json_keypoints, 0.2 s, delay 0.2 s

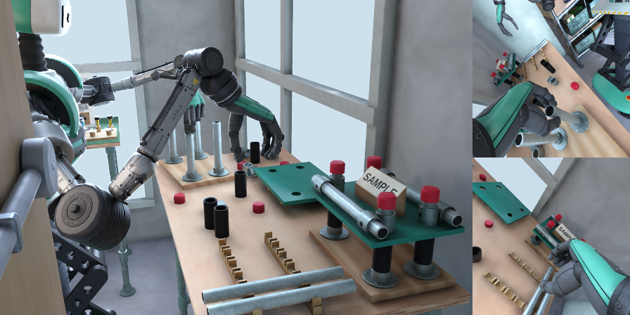R 462 -350 282, 0 0 -100, 99 16 0, 44, tips 15 18 125, 21 77 126, 3 76 126, -13 77 122, -28 79 109. L 439 236 195, 0 0 -100, 3 100 0, 21, tips 17 -29 124, 24 -65 125, 6 -65 125, -9 -41 57, -22 -41 52. Base. Camera 183 -1182 566, 27 91 -32, 96 -29 -3
{"right": {"points": [461.5, -349.5, 402.2, 430.5, -354.6, 282.1, 493.5, -344.5, 282.3], "thumb": [15.1, 17.6, 124.7], "index": [21.4, 76.5, 125.6], "middle": [3.4, 76.3, 125.7], "ring": [-12.6, 76.8, 122.0], "little": [-27.6, 78.5, 109.1]}, "left": {"points": [437.9, 235.5, 315.4, 439.2, 256.3, 195.4, 437.8, 215.2, 195.3], "thumb": [16.9, -29.1, 123.9], "index": [24.1, -64.7, 124.9], "middle": [6.1, -65.5, 124.6], "ring": [-9.4, -41.0, 57.2], "little": [-21.7, -41.1, 51.9]}, "base": [0.0, 0.0, 0.000]}

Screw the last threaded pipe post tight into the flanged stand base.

{"right": {"points": [462.2, -349.7, 401.9, 430.9, -354.7, 281.8, 494.2, -344.6, 282.0], "thumb": [15.2, 17.4, 124.7], "index": [21.4, 77.2, 125.5], "ring": [-12.6, 76.3, 122.0], "little": [-27.7, 78.6, 109.1]}, "left": {"points": [439.6, 234.8, 315.1, 437.9, 259.2, 195.1, 440.8, 210.4, 195.1], "thumb": [15.3, -24.9, 124.0], "index": [24.2, -69.1, 125.0], "middle": [6.0, -69.4, 124.6], "ring": [-9.5, -40.7, 57.1], "little": [-21.6, -41.1, 52.5]}}
